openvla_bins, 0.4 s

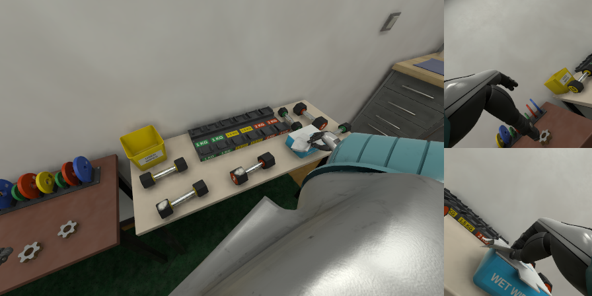R 400 -27 729, -33 0 94, -33 -94 -11, 0, tips 14 38 125, 20 49 125, 4 47 125. L -445 274 338, -10 -12 99, 9 99 13, 96, tips 15 12 123, 21 -106 124, 4 -106 125. Base. Head -43 49. Camera 621, 0 -66 -75

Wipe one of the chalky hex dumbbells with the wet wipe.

128 132 131 132 128 128 0 128 133 125 128 124 126 128 126 127 128 128 128 128 128 128 255 128 128 128 128 128 128 128 128 128 128 128 128 128 128
